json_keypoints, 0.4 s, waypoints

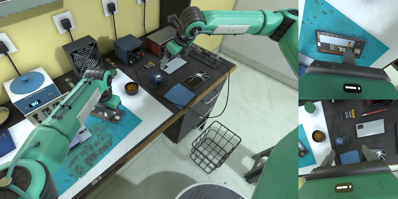R 596 -321 154, 35 -5 -94, -14 -99 0, 90. L 673 0 20, 0 -1 -100, -94 -33 0, 0. Base. Camera 271 200 621, 42 -48 -77, -76 -65 -2
{"right": {"points": [554.5, -315.4, 265.9, 603.8, -266.6, 153.7, 588.9, -375.2, 153.4]}, "left": {"points": [672.6, 1.4, 140.0, 663.4, -2.9, 20.1, 682.2, 3.7, 20.0]}, "base": [0.0, 0.0, 0.000]}

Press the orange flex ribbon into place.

{"right": {"points": [555.8, -315.6, 265.2, 605.0, -266.8, 152.9, 590.1, -375.3, 152.7]}, "left": {"points": [675.3, 6.1, 164.1, 665.5, 2.0, 44.1, 684.2, 9.1, 44.0]}, "base": [0.1, 0.1, 0.000]}
